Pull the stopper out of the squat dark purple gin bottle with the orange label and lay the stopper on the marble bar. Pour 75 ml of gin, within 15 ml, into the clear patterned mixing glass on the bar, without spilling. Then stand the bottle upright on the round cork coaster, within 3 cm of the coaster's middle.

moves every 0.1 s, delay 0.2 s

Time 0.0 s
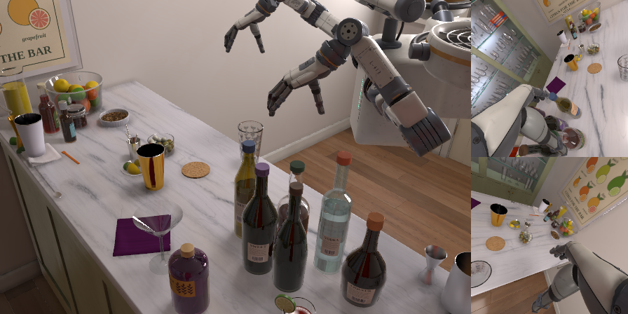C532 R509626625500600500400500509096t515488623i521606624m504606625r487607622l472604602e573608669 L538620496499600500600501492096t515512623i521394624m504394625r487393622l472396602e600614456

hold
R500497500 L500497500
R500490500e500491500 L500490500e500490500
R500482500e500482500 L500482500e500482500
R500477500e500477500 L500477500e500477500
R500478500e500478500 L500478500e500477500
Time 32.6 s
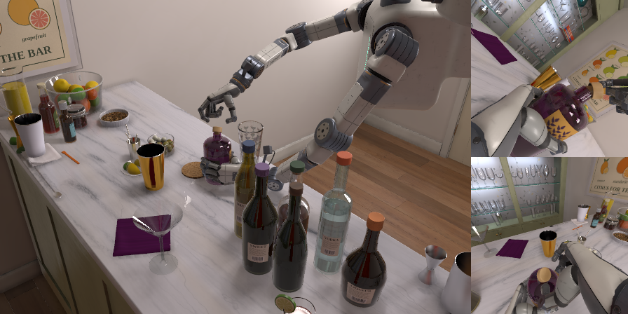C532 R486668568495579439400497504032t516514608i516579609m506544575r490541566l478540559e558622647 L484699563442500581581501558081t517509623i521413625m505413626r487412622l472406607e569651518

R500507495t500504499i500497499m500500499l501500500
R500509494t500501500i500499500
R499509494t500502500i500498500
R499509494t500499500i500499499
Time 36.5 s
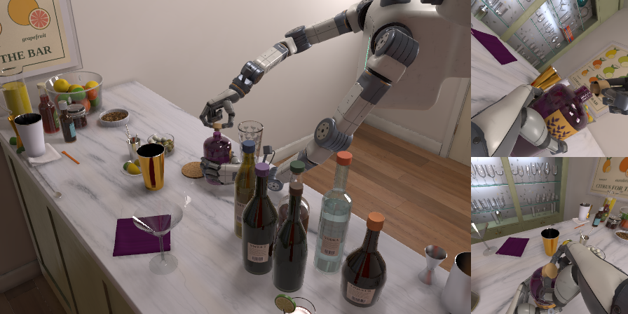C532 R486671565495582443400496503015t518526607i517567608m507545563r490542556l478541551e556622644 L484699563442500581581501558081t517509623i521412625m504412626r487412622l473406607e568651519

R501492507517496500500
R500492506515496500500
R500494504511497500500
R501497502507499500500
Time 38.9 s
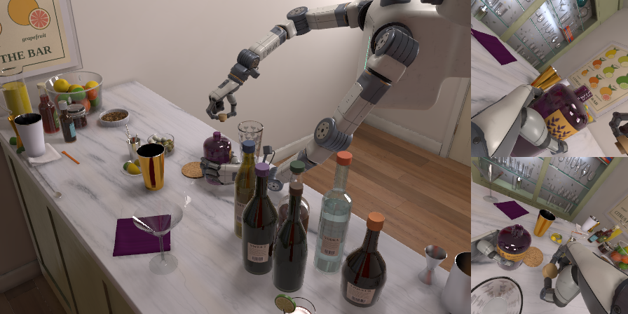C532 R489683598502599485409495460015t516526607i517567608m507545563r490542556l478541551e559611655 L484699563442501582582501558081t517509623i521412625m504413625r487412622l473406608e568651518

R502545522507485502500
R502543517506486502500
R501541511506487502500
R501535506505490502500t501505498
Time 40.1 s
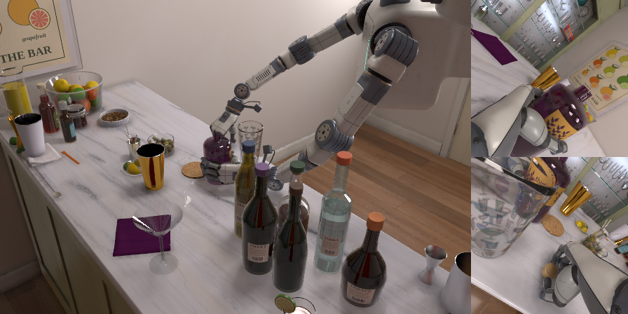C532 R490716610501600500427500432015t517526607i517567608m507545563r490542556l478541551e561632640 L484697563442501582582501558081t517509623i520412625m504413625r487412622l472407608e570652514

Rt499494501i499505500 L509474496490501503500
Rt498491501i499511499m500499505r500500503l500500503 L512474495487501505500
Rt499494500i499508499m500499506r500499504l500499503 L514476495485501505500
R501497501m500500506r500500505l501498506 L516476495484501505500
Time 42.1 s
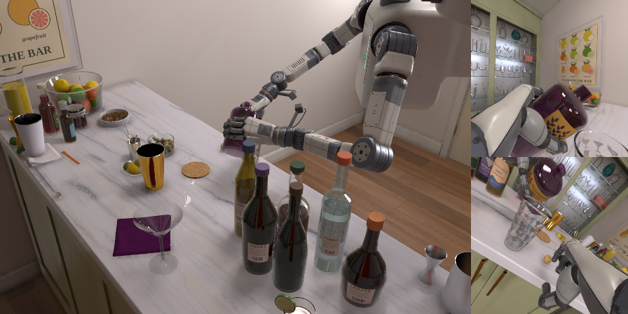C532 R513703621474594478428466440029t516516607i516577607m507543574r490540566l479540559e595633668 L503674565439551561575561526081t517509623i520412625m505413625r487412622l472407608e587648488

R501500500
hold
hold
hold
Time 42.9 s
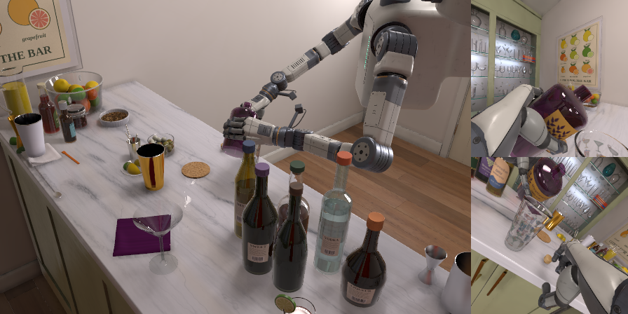C532 R513703621474594478428466440029t516516607i516577607m507543574r490540566l479540559e595633667 L503674565439550561575561526081t517509623i520412625m505413625r487412622l472407608e587648488

L501502495492500502500
L502506490484500504500
L501502490481499506500
L501496494481500506500
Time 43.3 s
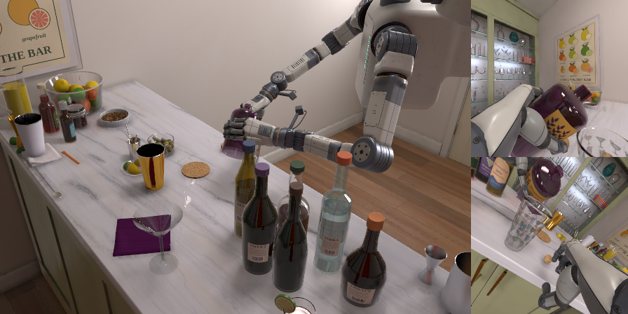C532 R513703621474594478428466440029t516516607i516577607m507543574r490540566l479540559e595633667 L503676563437555555573565519082t517509623i520412625m505413625r487412622l472407608e587647487

L500492497483500505500
L500493498486500504500
L501494499489500503500
L501495499492500502500
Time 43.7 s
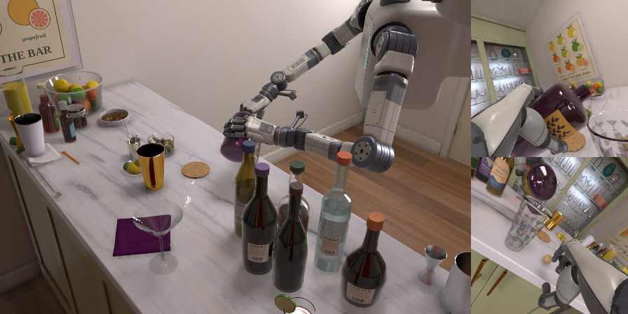C532 R513703621474594478428466440029t516516607i516577607m507543574r490540566l479540559e595633667 L502675560432562540568573502082t518509623i520412625m505413625r487412622l472407608e586646485

L501495499494500502500t493478502i501518500m500510499l503505501
L501496499496500502500
hold
L501497499499500500500l503506502
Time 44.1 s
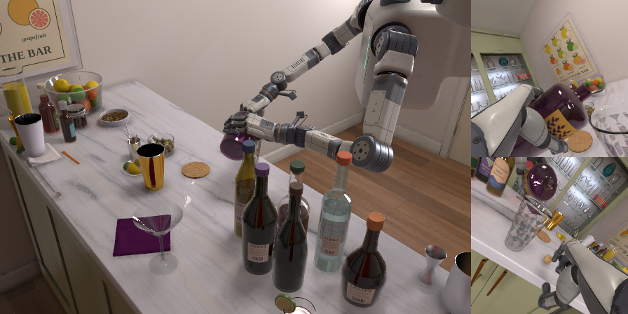C532 R513703621474594478428466440029t516516607i516577607m507543574r490540566l479540559e595633667 L502674560430563535566575495082t519510623i521413626m504413626r487412622l473408608e585646485

hold
hold
hold
hold
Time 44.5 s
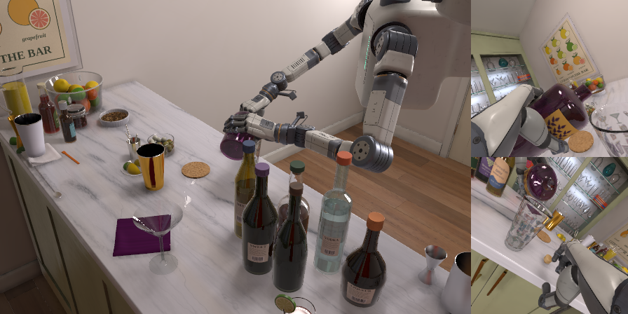C532 R513703621474594478428466440029t516516607i516577607m507543574r490540566l479540559e595633667 L502674560430563534565575495082t519510623i521413626m504413626r487412623l474409608e585646485

Lt491478502l502504501
hold
hold
L502497500497500500500
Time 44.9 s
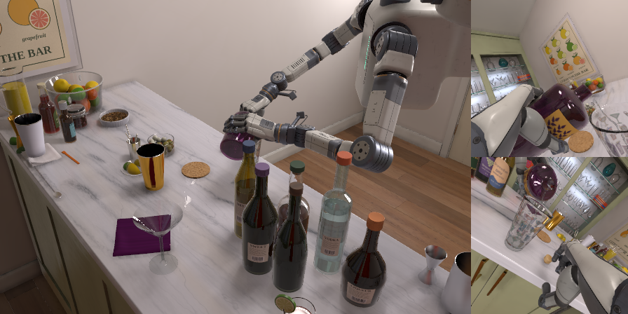C532 R513703621474594478428466440029t516516607i516577607m507543574r490540566l479540559e595633667 L502674560430563534565575495082t519510623i521413626m504413626r487412623l473408608e585646485

L502496500495500501500
L501495500495500501500t490477502l502505502
L501496500496500501500
hold
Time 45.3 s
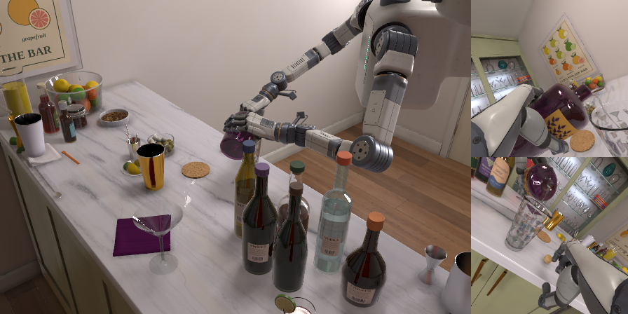C532 R513703621474594478428466440029t516516607i516577607m507543574r490540566l479540559e595633667 L502674560430564531565576491082t519510623i521413626m504413626r487412623l473408608e585646485

Lt491478502l501503501
Ll501506502
Lr501504500l501503501
hold
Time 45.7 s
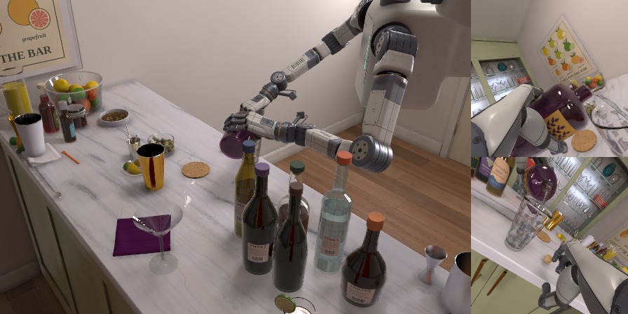C532 R513703621474594478428466440029t516516607i516577607m507543574r490540566l479540559e595633667 L502673560429564530564576490082t517510623i521413626m504413626r487412622l473407608e585646485

Ll502505502
hold
hold
L501500500507500497500l501507502
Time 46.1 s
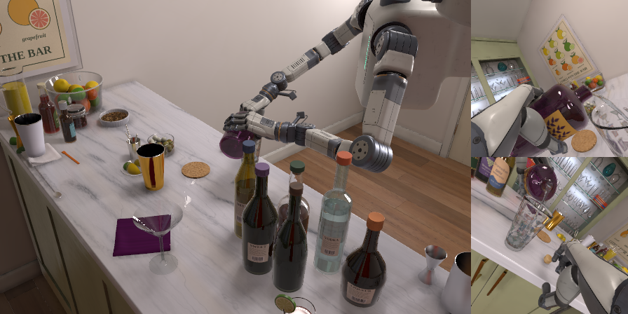C532 R513703621474594478428466440029t516516607i516577607m507543574r490540566l479540559e595633667 L502673560429564530564576490082t517510623i521413626m504413626r488412623l474408608e585646485

L501503500514500495500
L502504500517500494500
L502503501518500494500
L502502503515500495500
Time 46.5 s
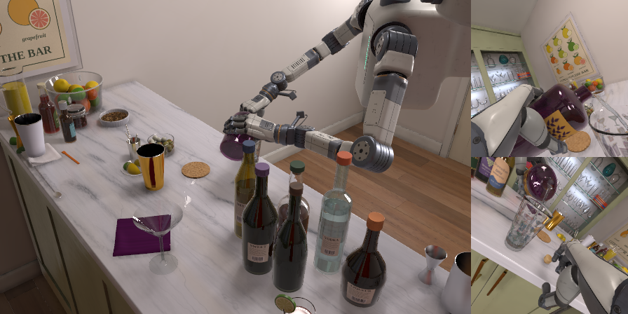C532 R513703621474594478428466440029t516516607i516577607m507543574r490540566l479540559e595633667 L502675560433561541568573503082t516510623i521413626m504413626r488412623l474409608e586646486

L502502502512500496500
hold
L501499500501500499500t494478502l500506502
hold
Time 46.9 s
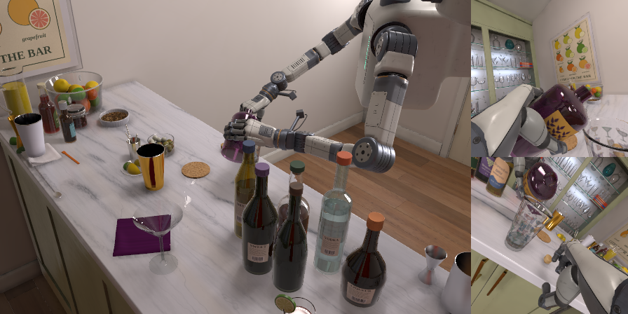C532 R513703621474594478428466440029t516516607i516577607m507543574r490540566l479540559e595633667 L503677562436556553572567516082t516510623i521413626m504413626r488412623l473409608e587648487

hold
L501497499l501504501
hold
Lr500504500l501506502
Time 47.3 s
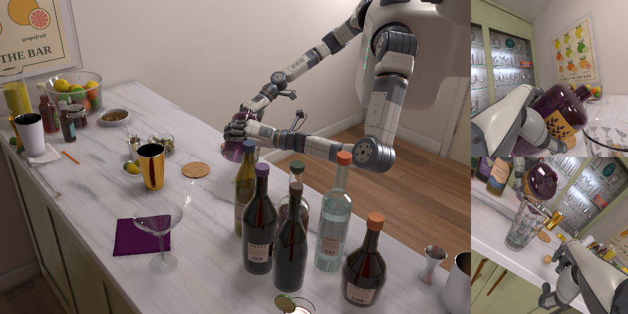C532 R513703621474594478428466440029t516516607i516577607m507543574r490540566l479540559e595633667 L503677562436556553573567516082t516510623i521412626m504413626r488412623l472408608e587648487

hold
hold
Lt495478502l501505501
hold
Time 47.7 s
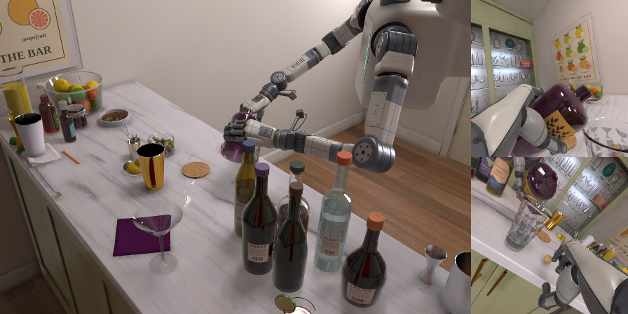C532 R513703621474594478428466440029t516516607i516577607m507543574r490540566l479540559e595633667 L503677562436556553572567516082t516510623i521412626m504413626r487412623l472408608e587648487

hold
Ll502506502
hold
hold
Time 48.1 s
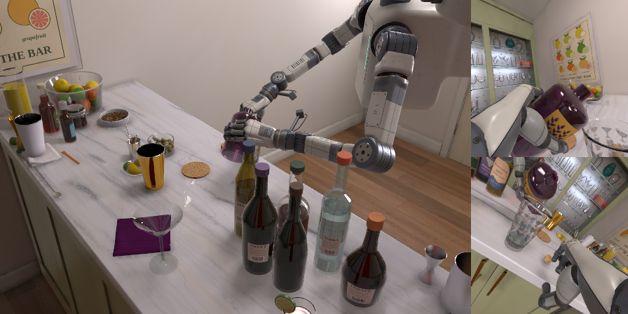C532 R513703621474594478428466440029t516516607i516577607m507543574r490540566l479540559e595633667 L503677562436557552572567516082t518510623i520413626m504413626r487412623l472408608e587648487

L501497499498500501500
L501496498495500502500
L500494497490500503500
L500492497485500504500
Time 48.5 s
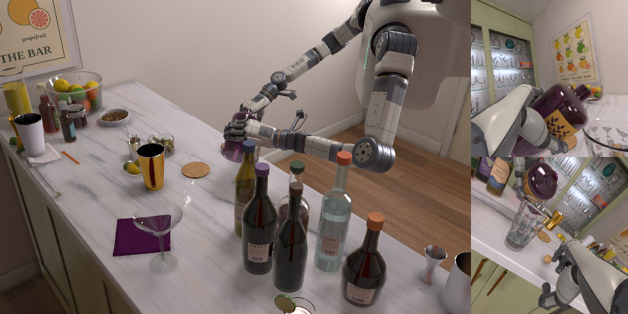C532 R513703621474594478428466440029t516516607i516577607m507543574r490540566l479540559e595633667 L503677562436557551571569514082t518510623i520413626m504413626r487412623l473409609e587647487

L500492497483500505500
L501493498484500505500t492478502m501509498l502504501
L501494499488500504500
L501494500491500503500
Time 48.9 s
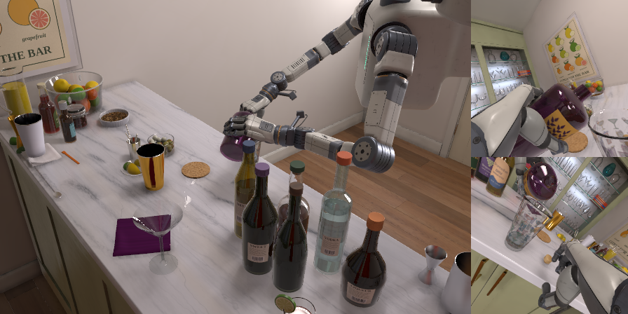C532 R513703621474594478428466440029t516516607i516577607m507543574r490540566l479540559e595633667 L502675560431563537567574498082t518510623i520413626m504413626r487412623l473408608e586646485

L501495500494500502500
L501496500496500501500
L502497499497500500500
hold
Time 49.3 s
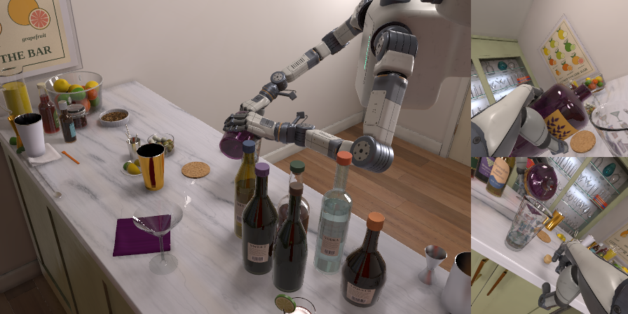C532 R513703621474594478428466440029t516516607i516577607m507543574r490540566l479540559e595633667 L502673560429564531564576490082t518510623i521413626m505413626r487412623l473408608e586646485

hold
hold
hold
hold
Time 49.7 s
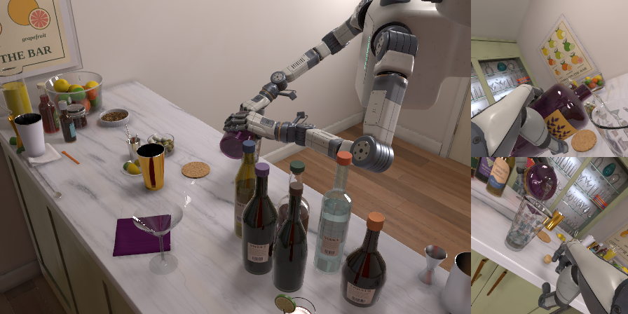C532 R513703621474594478428466440029t516516607i516577607m507543574r490540566l479540559e595633667 L502673560429564530564576490082t518510623i521413626m505413626r487412623l473408608e586646485

hold
L501500500507500498500t491477502e499500500
L501503501515500495500
L501505501518500494500
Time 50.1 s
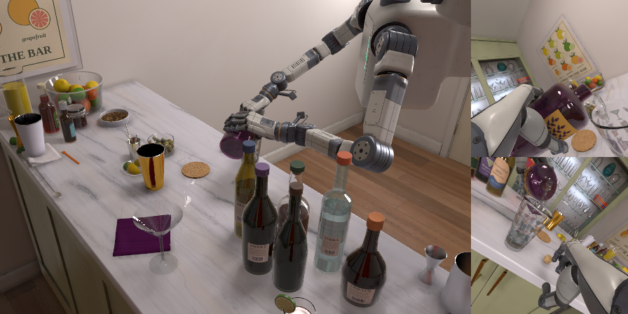C532 R513703621474594478428466440029t516516607i516577607m507543574r490540566l479540559e595633667 L502674560430563533565576493082t518510623i521413626m505413626r487412623l473408608e586646485

L502504501517500494500
L502503502515500494500
L502501503512499496500
L502499502507499498500
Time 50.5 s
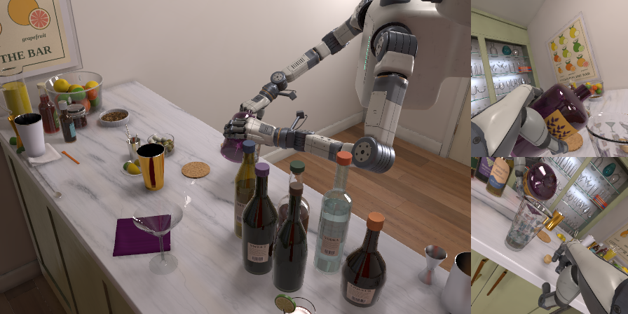C532 R513703621474594478428466440029t516516607i516577607m507543574r490540566l479540559e595633668 L503676561435558549571569512082t518510623i521413626m505413626r487412623l473408608e587647486

hold
hold
L501498499
hold
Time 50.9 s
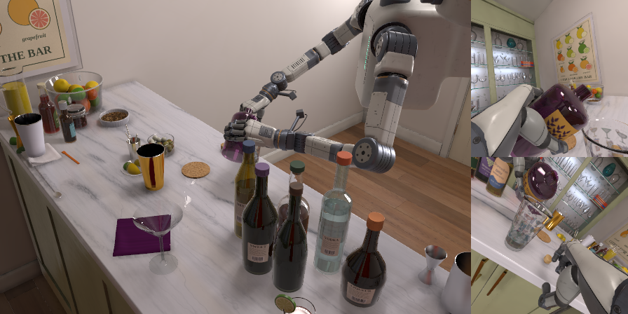C532 R513703621474594478428466440029t516516607i516577607m507543574r490540566l479540559e595633668 L503677562436556553572567517082t518510623i521413626m505413626r487412623l473408608e588648487

hold
hold
L501496499496500501500
L500495498491500502500
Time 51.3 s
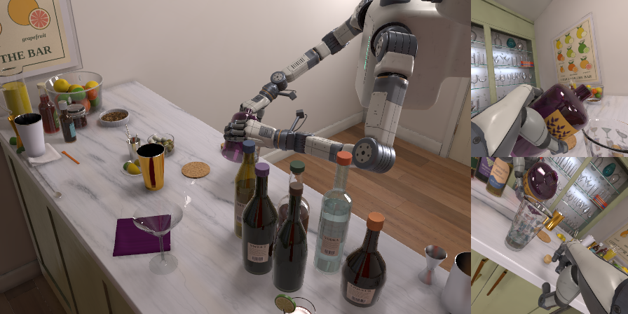C532 R513703621474594478428466440029t516516607i516577607m507543574r490540566l479540559e595633668 L503677562436556552572567517082t518510623i521413626m505413626r487412623l473408608e588648487

L500493497487501504500
L500493496485501505500
L500492497485500505500
L501493499486500504500
